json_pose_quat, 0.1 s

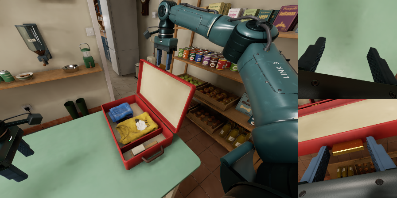R 569 -340 339, 1 0 -100, 100 9 1, 62. L 414 228 168, 0 0 -100, -100 -8 0, 70. Base. Head -26 35. Camera 108 -38 522, 73 -35 -58, -43 -90 0
{"right": {"position": [0.569, -0.340, 0.339], "rotation": [0.001, 0.676, 0.737, 0.005], "gripper": 0.062}, "left": {"position": [0.414, 0.228, 0.168], "rotation": [0.000, -0.734, 0.679, 0.002], "gripper": 0.070}, "base": [0.000, 0.000, 0.000], "head": [-0.450, 0.619]}

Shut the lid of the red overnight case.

{"right": {"position": [0.570, -0.340, 0.336]}, "left": {"position": [0.415, 0.228, 0.168]}, "head": [-0.447, 0.620]}
